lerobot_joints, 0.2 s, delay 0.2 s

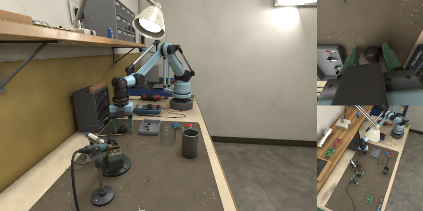R joints -13 50 121 -3 93 -44, 485 106 25, -4 -5 -100, 84 -54 0, 56. Camera 789 742 367, -59 -74 -32, -78 63 0
{"j1.pos": -13.4, "j2.pos": 50.3, "j3.pos": 121.0, "j4.pos": -2.5, "j5.pos": 92.8, "j6.pos": -44.0, "grip.pos": 60}

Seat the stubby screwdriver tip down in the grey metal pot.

{"j1.pos": -18.3, "j2.pos": 63.8, "j3.pos": 112.4, "j4.pos": -13.4, "j5.pos": 104.8, "j6.pos": -42.7, "grip.pos": 60}
